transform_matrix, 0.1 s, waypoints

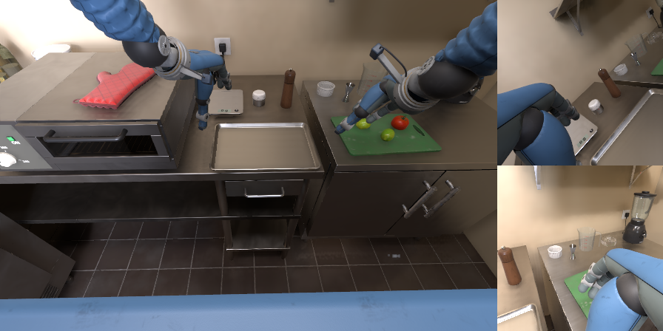R 688 -343 1076, 32 36 -88, 74 -68 -1, 114, tips 27 5 198, 37 145 200, 7 146 200, -22 146 194. L 750 96 1100, 24 -4 -97, -90 35 -24, 154, tips 26 17 196, 37 -167 198, 7 -168 200, -22 -169 194. Camera 101 -4 1484, 69 -1 -73, -2 -100 0
right matrix: 0.598 0.735 0.319 0.688 0.644 -0.678 0.355 -0.343 0.477 -0.007 -0.879 1.076; gripper: 0.114; thumb: 0.027 0.005 0.198; index: 0.037 0.145 0.200; middle: 0.007 0.146 0.200; ring: -0.022 0.146 0.194
left matrix: -0.352 -0.904 0.243 0.750 -0.935 0.353 -0.043 0.096 -0.047 -0.242 -0.969 1.100; gripper: 0.154; thumb: 0.026 0.017 0.196; index: 0.037 -0.167 0.198; middle: 0.007 -0.168 0.200; ring: -0.022 -0.169 0.194

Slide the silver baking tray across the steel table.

right matrix: 0.718 0.480 0.504 0.666 0.302 -0.867 0.396 -0.341 0.628 -0.132 -0.767 1.040
left matrix: -0.440 -0.864 0.243 0.726 -0.898 0.431 -0.090 0.040 -0.027 -0.258 -0.966 0.998
